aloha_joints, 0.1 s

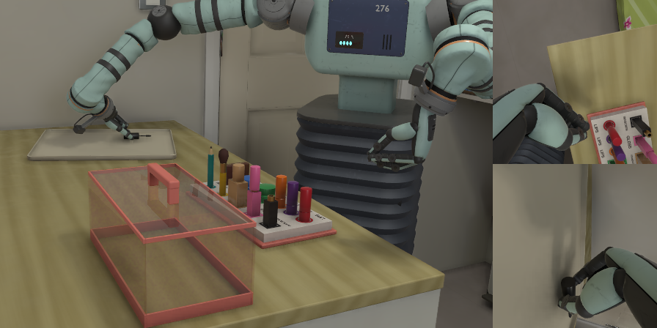R joints 25 83 -63 59 141 -131 156, 157 -622 815, -42 55 -72, -83 -56 5, 6, tips 12 26 105, 13 53 106, 5 37 60. L joints 68 23 -15 48 102 -124 147, 621 115 957, -9 -88 -47, -4 -47 88, 0, tips 10 -34 103, 19 -38 104, 3 -42 105. Torso joints 263. Base. Camera 1553 234 1195, -91 -33 -27, -35 94 4
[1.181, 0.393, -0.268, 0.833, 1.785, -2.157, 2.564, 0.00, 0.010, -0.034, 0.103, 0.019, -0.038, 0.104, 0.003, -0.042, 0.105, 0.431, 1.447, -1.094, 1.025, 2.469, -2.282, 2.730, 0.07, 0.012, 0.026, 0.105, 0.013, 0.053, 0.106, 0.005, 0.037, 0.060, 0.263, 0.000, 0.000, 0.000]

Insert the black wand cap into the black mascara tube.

[1.180, 0.394, -0.268, 0.836, 1.787, -2.159, 2.566, 0.00, 0.012, -0.037, 0.103, 0.019, -0.041, 0.104, 0.003, -0.041, 0.104, 0.433, 1.511, -1.096, 1.104, 2.501, -2.287, 2.751, 0.00, 0.013, 0.030, 0.104, 0.013, 0.049, 0.106, 0.005, 0.037, 0.059, 0.263, 0.000, 0.000, 0.000]
